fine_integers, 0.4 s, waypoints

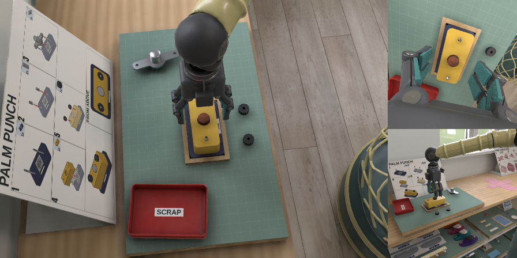R 791 39 125, 0 0 -100, -100 -9 0, 80. Camera 791 510 964, 2 -45 -89, -100 1 -3
79089,3888,12510,-23200,21151,1,8036

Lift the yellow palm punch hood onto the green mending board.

78759,4021,7410,-23391,21030,88,7238
